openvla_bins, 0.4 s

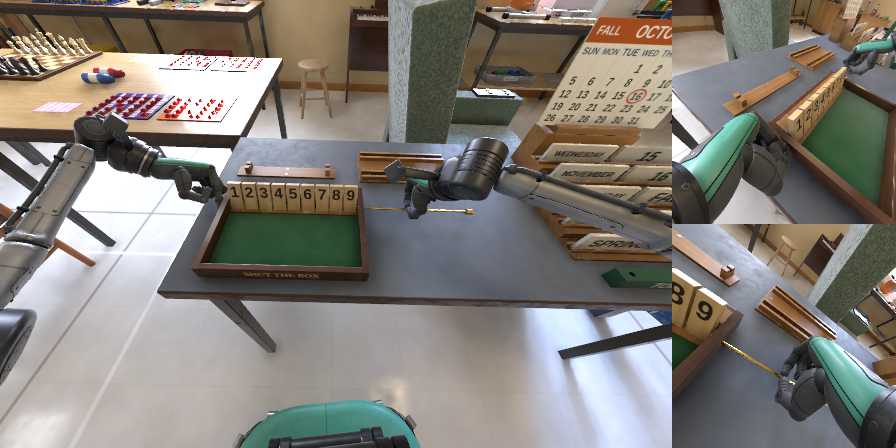R 165 -30 512, -6 63 77, 5 -77 63, 0, tips 17 37 106, 19 51 108, 7 44 67, -10 42 60, -21 40 55. L -260 -41 498, 49 84 24, -58 52 -63, 0, tips 21 -44 80, 17 -47 124, 6 -43 74, -10 -40 66, -22 -39 60. Base. Head -5 33. Camera 388, 3 -63 -77

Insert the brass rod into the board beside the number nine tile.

121 127 128 128 128 128 0 128 130 127 128 126 127 128 128 127 128 129 126 128 129 127 128 128 128 128 128 128 0 128 128 128 128 128 128 128 128 128 128 128 128 128 128 128 128 128 128 128 128
